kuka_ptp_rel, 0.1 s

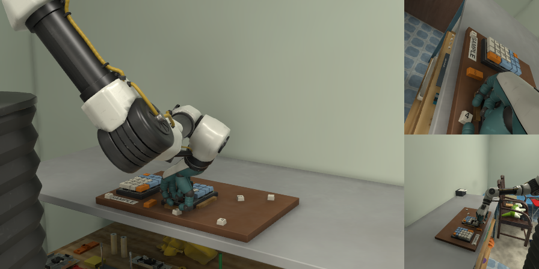R joints -6 37 95 67 -66 -59, 364 -347 29, 0 0 -100, 58 81 0, 14, tips 17 26 106, 17 68 108, 7 43 74, -10 40 66, -22 39 60. Torso joints 447. Base. Camera -771 -684 485, 95 23 -22, 23 -97 -1

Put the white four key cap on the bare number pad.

PTP_REL {A1 0.27, A2 -0.38, A3 -0.82, A4 -0.09, A5 0.04, A6 -0.68}
GRIP(10.2)
SET_thumb({thumb_x -0.3, thumb_y 4.6, thumb_z -0.4})
SET_index({index_x -0.2, index_y -5.1, index_z -0.1})
